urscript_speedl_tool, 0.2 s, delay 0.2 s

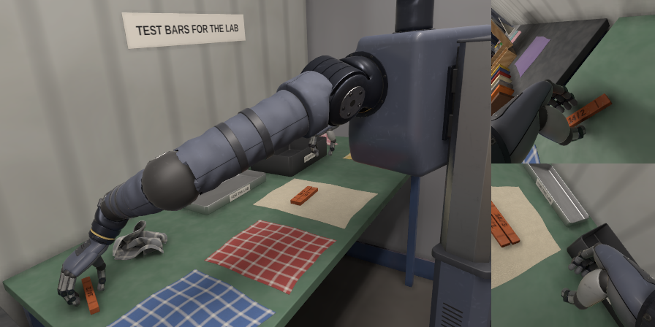R 274 428 1362, 0 100 0, -98 0 21, 36, tips 15 21 124, 21 72 126, 4 72 126, -12 73 122, -28 75 109. L -422 510 701, 0 100 0, 86 0 51, 40, tips 15 -19 125, 21 -75 125, 4 -74 126, -13 -75 122, -27 -77 109. Base. Camera 530, -3 31 95, 100 9 0

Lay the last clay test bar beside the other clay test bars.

speedl(in_tool([0.000, 0.000, 0.000, 0.00, 0.00, 0.00]), a=5) # right
rq_move(159) # right
set_thumb([0.000, 0.000, 0.000]) # right
set_index([0.000, 0.000, 0.000]) # right
set_middle([0.000, 0.000, 0.000]) # right
set_ring([0.000, 0.000, 0.000]) # right
set_little([0.000, 0.000, 0.000]) # right
speedl(in_tool([0.000, 0.000, 0.000, 0.00, 0.00, 0.00]), a=5) # left
rq_move(177) # left
set_thumb([-0.001, -0.036, 0.000]) # left
set_index([0.000, 0.023, -0.002]) # left
set_middle([0.000, 0.028, 0.000]) # left
set_ring([0.000, 0.023, 0.000]) # left
set_little([0.000, 0.021, 0.000]) # left
set_base([0.000, 0.000, 0.00])
